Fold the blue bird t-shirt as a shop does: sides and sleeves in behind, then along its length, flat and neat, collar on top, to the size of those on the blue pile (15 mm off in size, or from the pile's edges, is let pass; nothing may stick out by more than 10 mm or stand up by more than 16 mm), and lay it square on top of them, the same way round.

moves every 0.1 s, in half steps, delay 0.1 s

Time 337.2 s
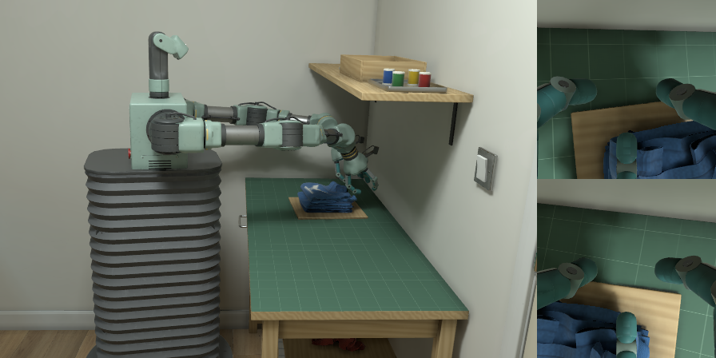C516 R591639727548582529480543412051t500466646i529517647m471517646e513579659 L586639759555582485543457421052t500534647i530483647m471483647e483585774

hold
hold
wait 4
R492496497 L492496497
R490496497
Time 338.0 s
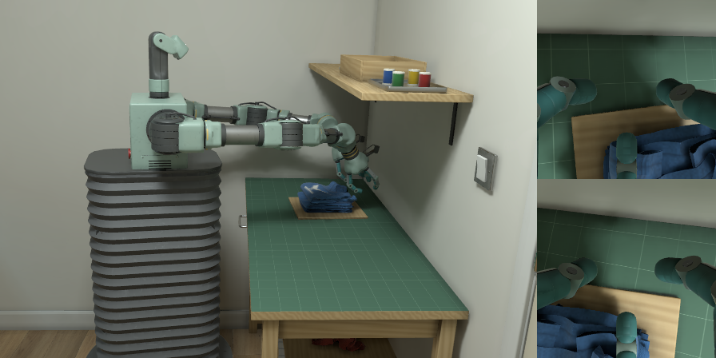C516 R591638727549582530481543412051t500466646i529517647m471517646e513579659 L586638759555582485543456421052t500534647i530483647m471483647e483585774

hold
hold
hold
R495494495t500496500i504503500m496502500 L492492499t500504500i503498500m496497500
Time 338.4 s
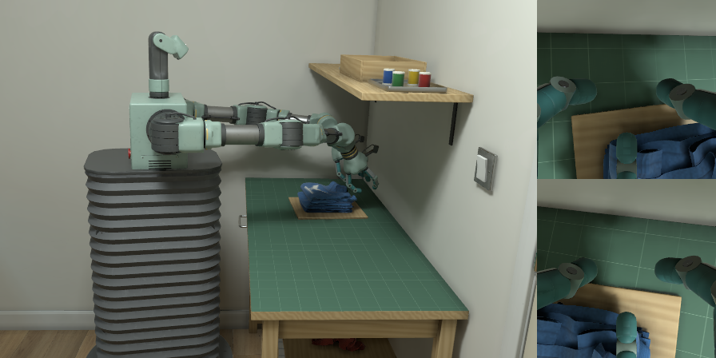C516 R591638727549582530481543412051t500466646i529517647m471517646e513579658 L586638759555582485543457421052t500534647i530483647m471483647e483585775

R491488493t500487500i511507500m489506500 L488488498500500498500t500512500i511494500m489493500
R487480492500500498500t500480500i518511500m482510500 L484480500t500520500i518490500m482489500
R481474491t500475500i522513500m478513500 L480474499t500525500i522487500m478487500
R477470491t500478500i520511500m480512500 L476468499t500522500i520489500m480489500
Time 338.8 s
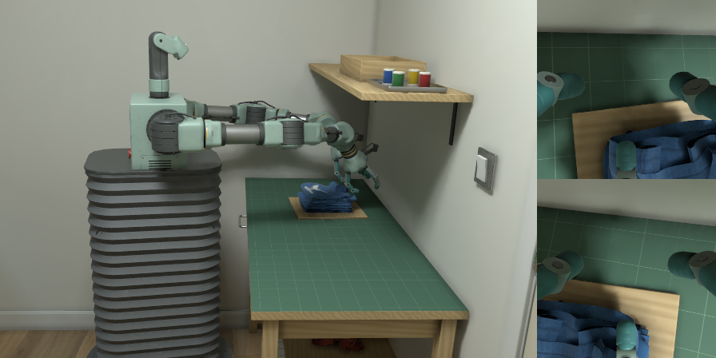C516 R589636726550582530481543412089t500447647i545526647m455526647e514577656 L585636759556582485543456421089t500553647i545474647m455474647e481583778

R473466488 L474466498500500498500
R472466486500500498500 L470464500
R470464486 L470464498
R470466486 L468464500
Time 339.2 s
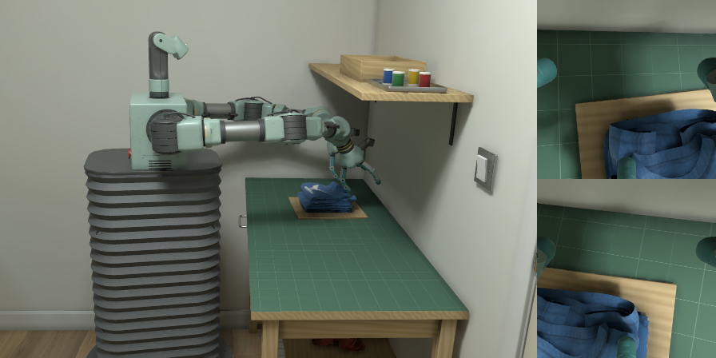C516 R585631725550581530482544412117t500433647i557533647m442533647e515571649 L580631759557581485542456421117t500567647i558467647m442467647e478580785

R469466488 L468464500500500498500
R467468487 L466468499
R467468487 L466468499
R466468485 L465468501
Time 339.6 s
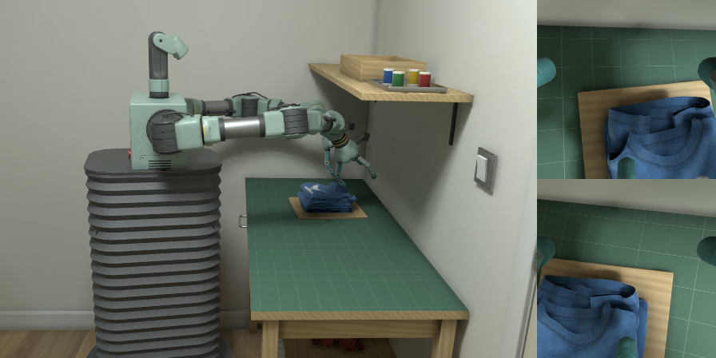C516 R580625723551581530482544412118t500433647i557533647m442533647e515566644 L575625760557581485542456421117t500567647i558467647m442467647e474577790

R466468485 L464468501
R466468483 L463470503
R464470485502502500500 L462468501
R464472485 L461470503
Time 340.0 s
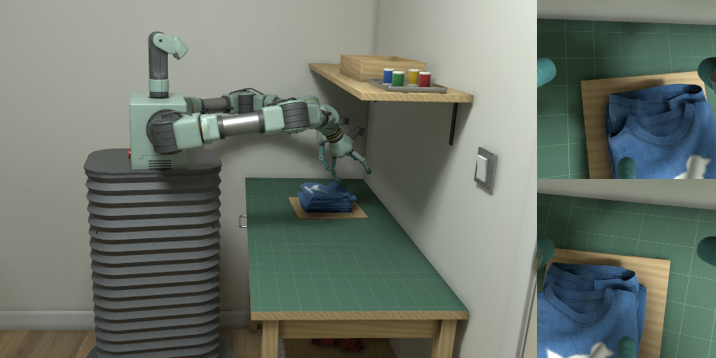C516 R575620720551581530481544412118t500433647i557533647m442533647e515561639 L569621760557581485542456421117t500567647i558467647m442467647e469573795

R462474485 L461472503
R466476485 L463476503500502500500
R468478485 L467478502
R475482491 L474482500
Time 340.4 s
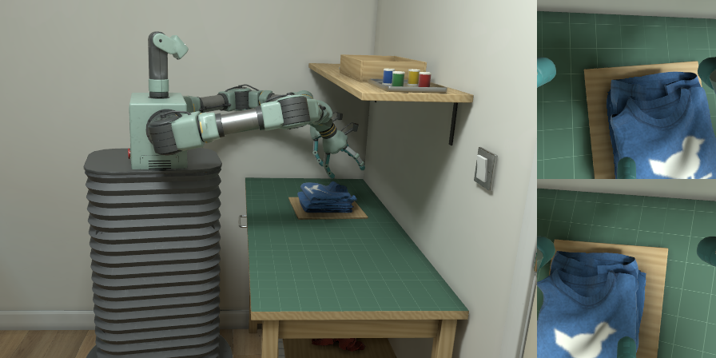C516 R569617718551581530481545413118t500433647i557533647m442533647e515557635 L563617761557581485542456421117t500567647i558467647m442467647e465571800

R481486491 L482486500
L488492498
hold
hold
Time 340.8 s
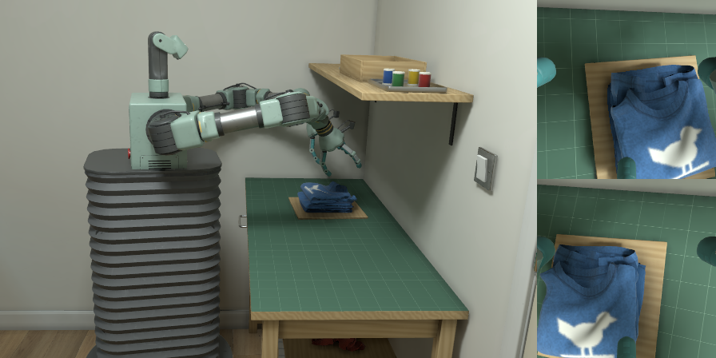C516 R567615717551581530481544412118t500433647i557533647m442533647e515556634 L561615761557581485541456421117t500567647i558467647m442467647e464570801

hold
hold
hold
L500496498
R500498500
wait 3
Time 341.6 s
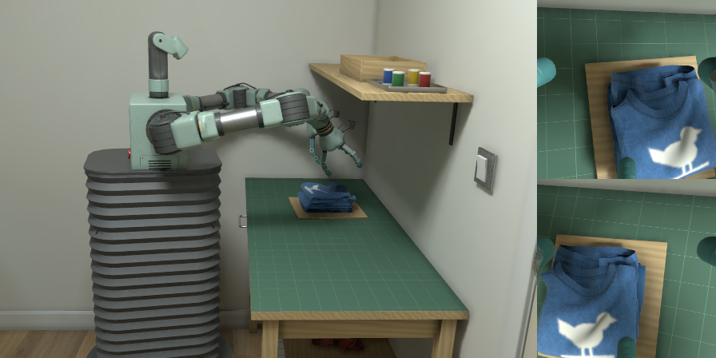C516 R567615718551581530481544412118t500433647i557533647m442533647e515556634 L561615761557581485541456421117t500567647i558467647m442467647e464570801

hold
R497498494498498498500t500510500i494496500m507496500 L497498495502500502500t500490500i494503500m506503500
R495498489498496498500t500514500i491495500m510494500 L495500493t500486500i491505500m509505500
R494498485499492496500i491495500m510494500 L493502491501498504500i491505500m509505500
R493500481501490496500i491495500m510494500 L491504489501498506500i491505500m509505500
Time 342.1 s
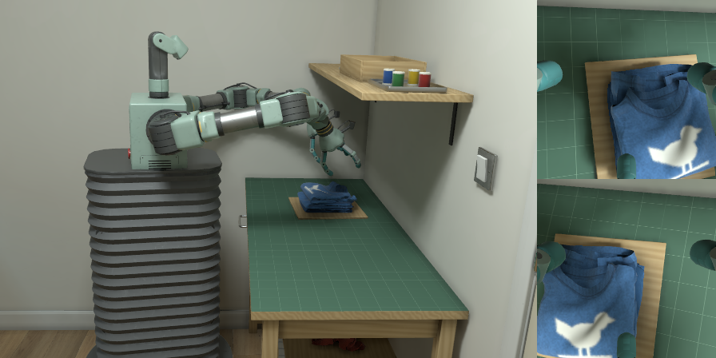C516 R567615716551580531484544412095t500446647i549528647m452528647e515556633 L561616761556582486543457421096t500554647i550471647m451472647e464570801

R491502477501488494500i490495500m510494500 L490504484503498508500i491505500m510505500
R492504471499486494500t500503500i490495500m510494500 L490506483503498508500t500498500i490505500m510505500
R490506468499484492500t500505500i490494500m510494500 L489508480503498510500t500495500i491505500m509505500
R489506466499482492500t500508500i490494500m510494500 L487510480502498512500t500493500i496502500m504503500
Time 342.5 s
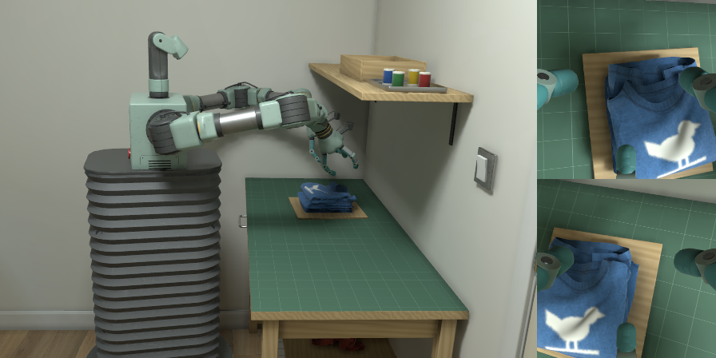C516 R566616713552579534492544411078t500449647i539523647m462522647e515556626 L560617758552584487545460420080t500552647i540477647m460477647e466569799

R489508466499480490500t500511500i490494500m509495500 L487512478502498512500t500490500i496502500m503502500
R489508466499478490500t500512500i495497500m505497500 L487514476504498513500t500497500i494504499m506504499
R488510468499478490500t500512500i496497500m503498500 L487516476504496513500t500498500i498501500m502501500
R488510472499478490500t500504499i493496498m507496498 L487514476504496513500t500496499i495503499m505503499
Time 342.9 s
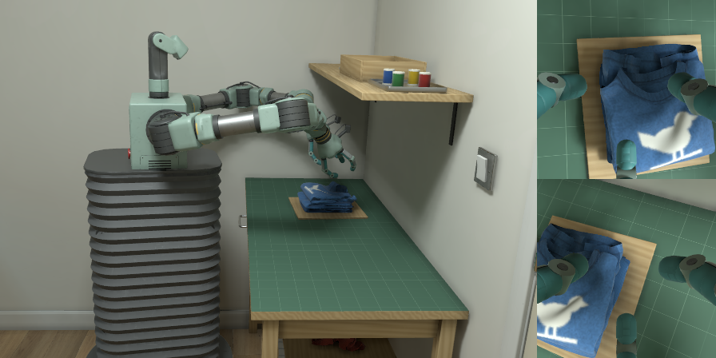C516 R564618707552576540506544410057t500462647i531518647m469518647e514558617 L557620755546588489549465420068t500545647i535480647m465480647e469568796

R487510476497480490500t500503500i498499500m501499500 L487514478502496512500t500497500i501499500m498499500
R487510480497480490500t500502500 L487516478502498512500
R488508482499480490500 L487518478502498512500
R486510486501480492500m499501500 L489518478504498515500
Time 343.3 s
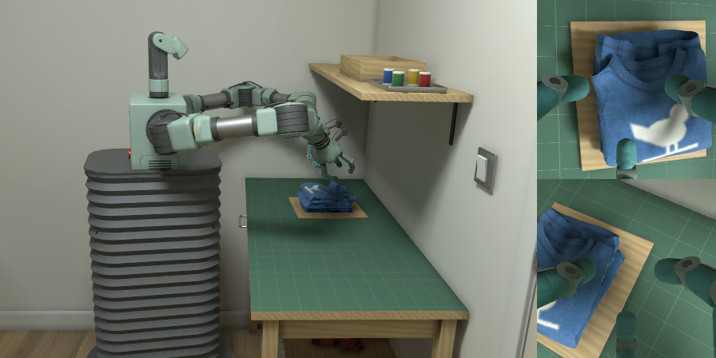C516 R563620704551573546519542411051t500466647i529517647m471516647e513560611 L556623751539592492553470421067t500542647i535479647m464479647e471567792

R488510486503480492500 L489518478504498515500i501500500
R487512488503480492500 L491518477504498517500
R489512488503480492500 L489520476503498519500
R487512488503480492500 L491520477503498519500
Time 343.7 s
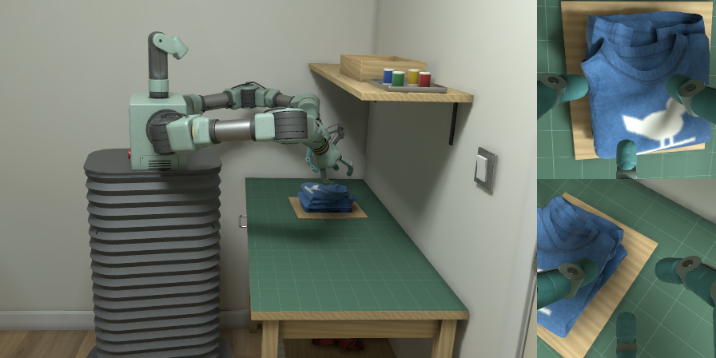C516 R561622702548570553532542415051t500466647i529517647m471517646e513564605 L554627748530595494557477421068t500542647i536479647m464479647e475567787

R487512490503480492500 L491522477503498519500
R487514490503480492500 L491522479503498519500
R489514490503480492500 L491524479503500519500
R489514492503480492500 L491522479503500519500
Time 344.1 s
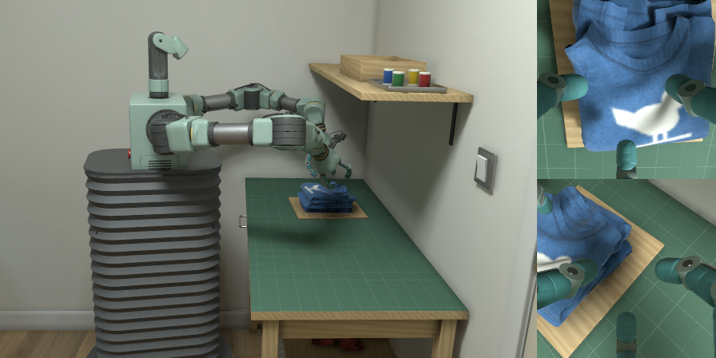C516 R559625701545567560543542420051t500466647i529517647m471517646e511567601 L553631744519598496560485421068t500542647i536479647m464479647e479567780

R489516492503480492500e496512485 L491524479504500517500
R489516494503480492500 L491524479504498517500
R489514494501482492500 L491524481504498517500
R490512497501484492500 L492522483504498515500
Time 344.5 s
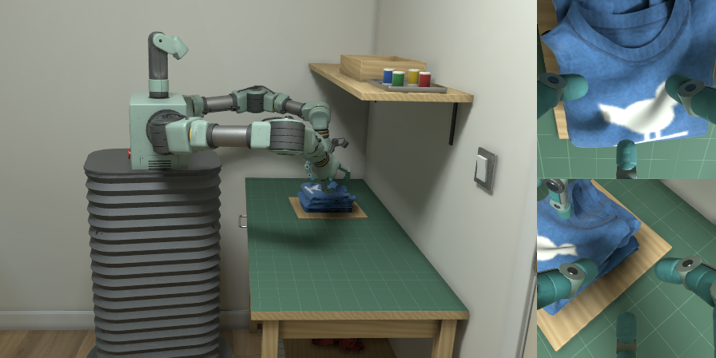C516 R558628699540564566554541427051t500466647i529517647m471517646e511569597 L551636740509600499561494421068t500542647i536479647m464479647e483569773

R490510499501486494500 L494518485502500512500
R492510499503488496500 L494514487501500510500
R492506499503490496500 L493510491501500508500
R494504499501492496500 L495508493501500506500
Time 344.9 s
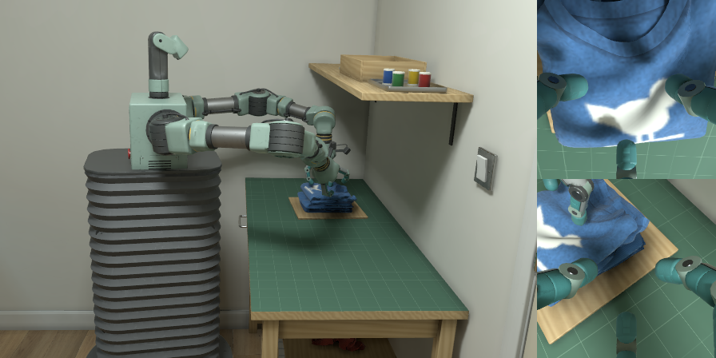C516 R557630699537562569561540432051t500466647i529517647m471517646e510570596 L550639738502600500562499421068t500542647i536479647m464479647e486570768

L497504495
R496500501
hold
hold
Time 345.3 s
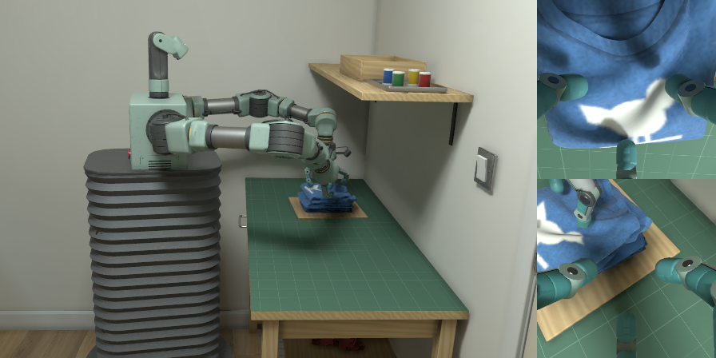C516 R557630699536561570563539433051t500466647i529517647m471517646e510570596 L550640737500600500562500421068t500542647i536479647m464479647e486571766

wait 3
R495498503 L495498503
L495498505
hold
R495498503
hold
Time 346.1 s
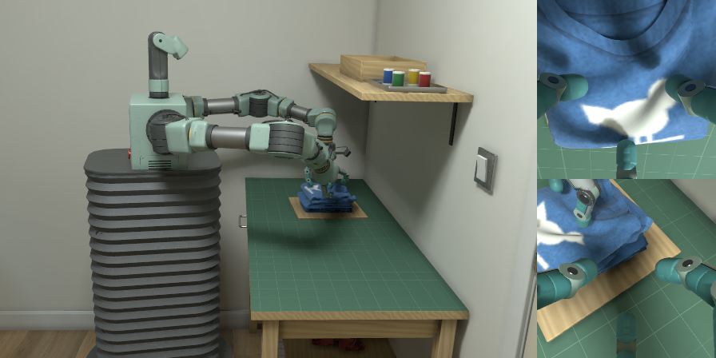C516 R556630699536561570563539433051t500466647i529517647m471517646e510570596 L550640738500600500562500421068t500542647i536479647m464479647e486571767

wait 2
L496500499
L496504499
L496508499
L496510501
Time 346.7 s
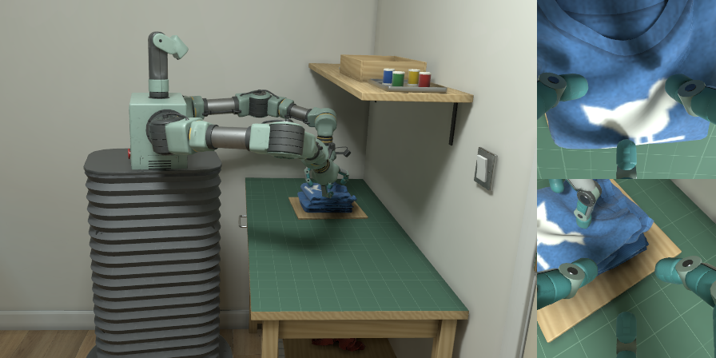C516 R556630700536561570563539433051t500466647i529517647m471517646e510570596 L550641737500600500562500421068t500542647i536479647m464479647e486572767

L496512501
L496512501
L496512501
L496512501
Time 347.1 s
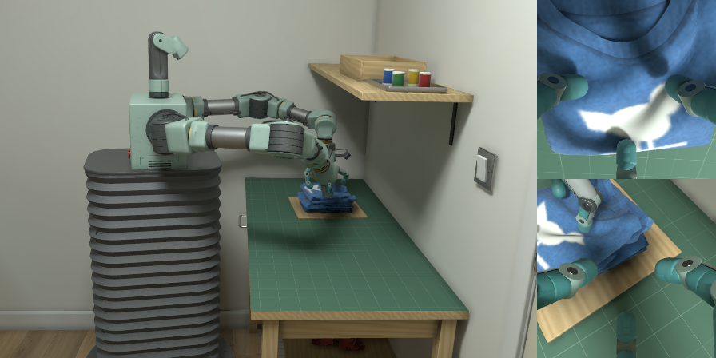C516 R556630700536561570563539433051t500466647i529517647m471517646e510570596 L550643737500600500562500421068t500542647i536479647m464479647e486573767

L498512502
L498512502
L498512500
L496512499
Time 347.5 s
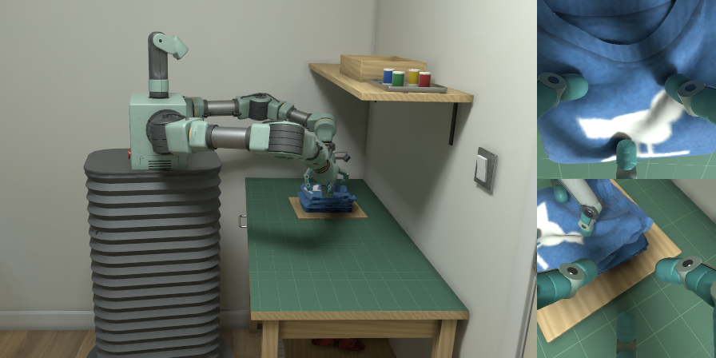C516 R556630700536561570563539433051t500466647i529517647m471517646e510570596 L550646738500600500562500421068t500542647i536479647m464479647e486575766

L496512499
L496512501
L496512501
L496512501
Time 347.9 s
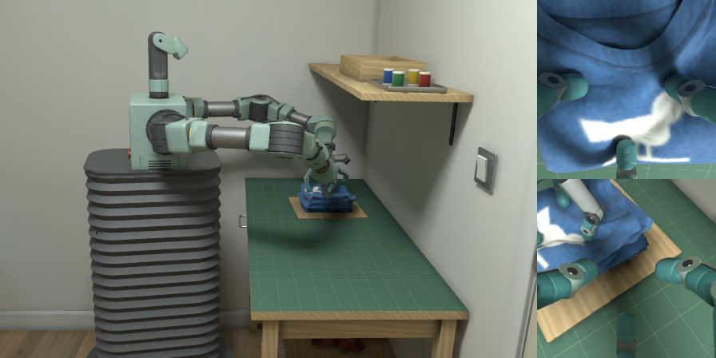C516 R556630699536561570563539433051t500466647i529517647m471517646e510570596 L550648737500600500562500421068t500542647i536479647m464479647e486576766

L496512501
L496516501
L498498502
Lt500501500
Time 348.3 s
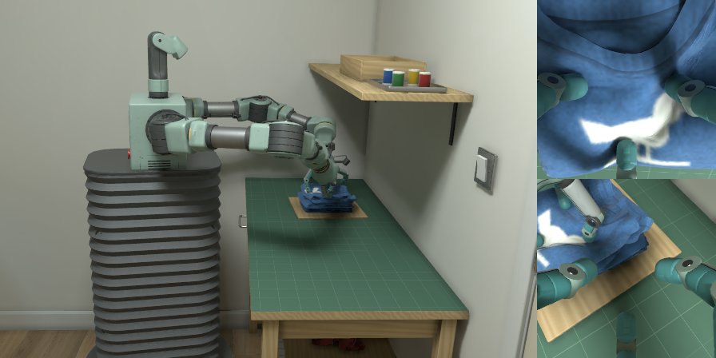C516 R556630699537561570563539433051t500466647i529517647m471517646e510570596 L550649737501600500562500421067t500541647i536479646m464479646e486577766

hold
L496500501i501500501
hold
hold
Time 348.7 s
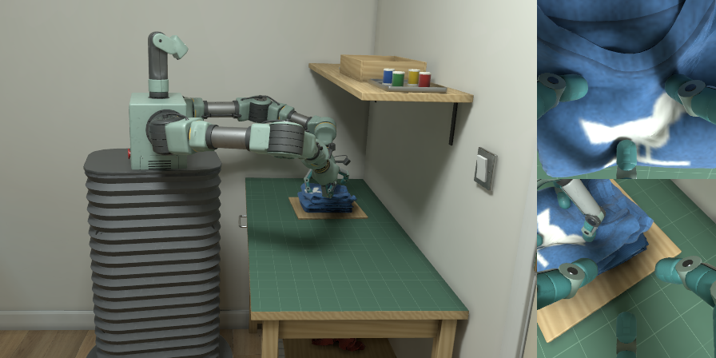C516 R556630700536562570563539433051t500466647i529517647m471517646e510570596 L550649737500600500562500421068t500542647i536479647m463479646e486576766

Lt500501500
hold
Lm500500501
L494500501
hold
L490502501
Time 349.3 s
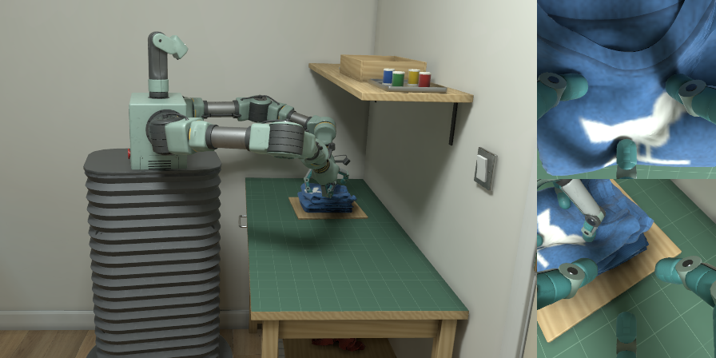C516 R556630699536561570563539433051t500466647i529517647m471517646e510570596 L550648737500600500562500421068t500542647i537479647m464479647e486576766

L488502500i501499500
L486502500500502500500m500499500
L486502498m499499500
L486502498
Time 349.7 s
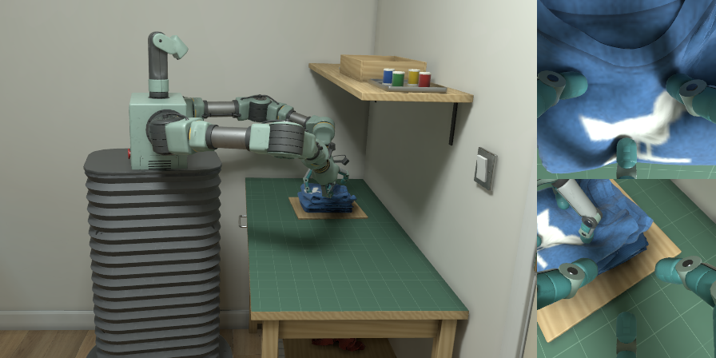C516 R556630699536561570563539433051t500466647i529517647m471517646e510570596 L549649737501600501561500421068t500543647i538480647m465480647e486576768

L486502500500502502500i499498500m498498500
L488502500
L488502500i498498500m497498500
hold
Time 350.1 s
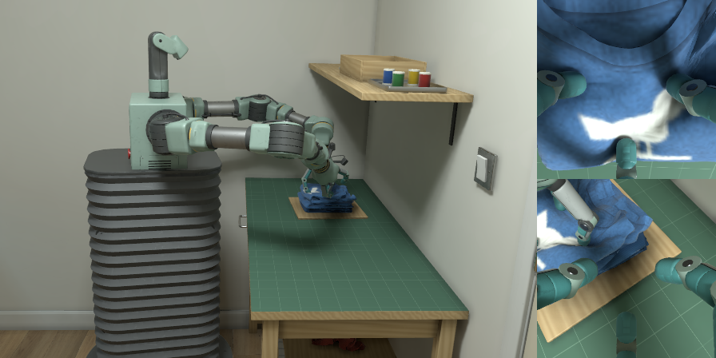C516 R556630699536561570563539433051t500466647i529517647m471517646e510570596 L548649737500600501560500420069t500543647i538479647m465479647e486576769

Li497499500
hold
Lt500499500i497499500m498499500
Li497499500
Li497499500
Li497499500
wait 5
Lt500499500m500499501
hold
hold
hold
hold
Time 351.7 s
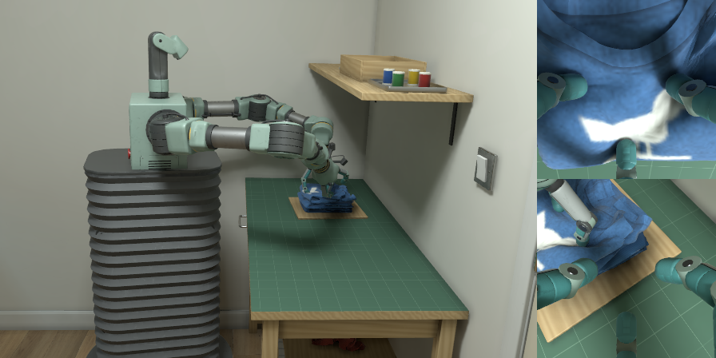C516 R556630699536561570563539433051t500466647i529517647m471517646e510570596 L548649737500600501560500420068t500542647i536479646m464479647e485576769

hold
hold
Lt500499500m499499500
hold
hold
hold
Lm499500500
hold
hold
hold
Lm500499499
hold
hold
hold
hold
Lm500500501
hold
L494502501i498500500
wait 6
Li498500499
hold
hold
Li499500500m499500500
hold
hold
Li499499501
hold
hold
hold
Li500500501m500499501
hold
hold
Li500499500
Lm499499500
hold
hold
hold
hold
Li500499500
hold
hold
hold
Lt500499499m499500499
hold
hold
L494502501
L492502501
L490502501t500500501m499499501
L488502500
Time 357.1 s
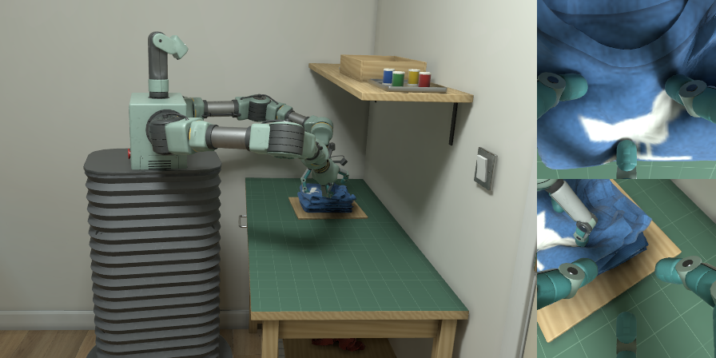C516 R556630699536561570563539433051t500466647i529517647m471517646e510570596 L547649737500600501560501420068t500542646i537479647m464479646e485576769

L486502500498502500500
L484502498
L484502498
L484502498
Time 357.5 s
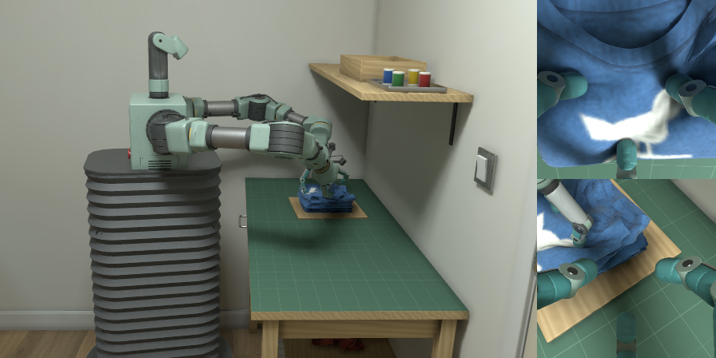C516 R556630700536561570563539433051t500466647i529517647m471517646e510570596 L546649737501600500560500420069t500542647i538479647m463479647e485575771

L486502500500502502500
L488502500i498498500
L490502501
Li497498500m500500501
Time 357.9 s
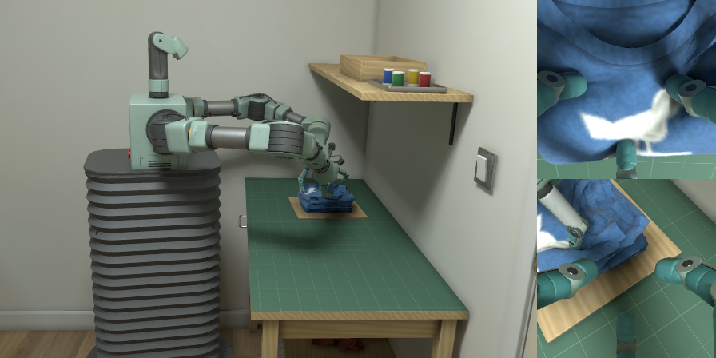C516 R556630699536561570563539433051t500466647i529517647m471517646e510570596 L545649737501600500559500419069t500542647i538479647m463479647e484575772

Lm501500500
hold
hold
hold
Li497499500m499500500
hold
hold
hold
Li497499500
hold
hold
Li497498500
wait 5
Li497499501
hold
hold
Lm500499500
Li497499500
hold
hold
R498496502 L494498499i498501500
L494494499500500500500t500493499i491505498m508505499
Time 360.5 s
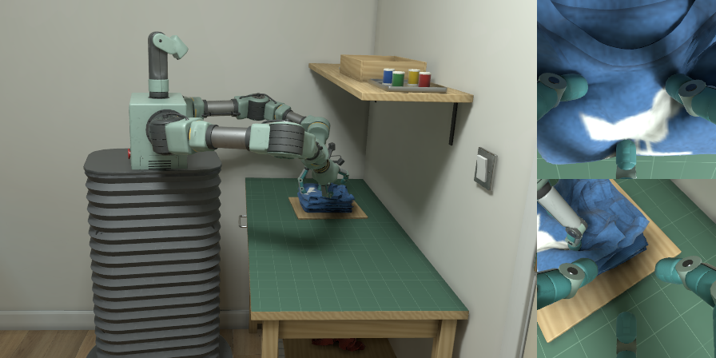C516 R556630699536561570563539433051t500466647i529517647m471517646e510570596 L545649737501600500559500419068t500542647i536479647m464479647e484575772

R499494504502500498500 L492486499t500488497i484509495m515509496
R499492506 L494480501500500498500t500484496i479512493m520512494
R499490506502498498500 L494472501501500496500i486508496m513508496
R501488506502498498500 L496468501499500494500t500494500i495503500m505503500
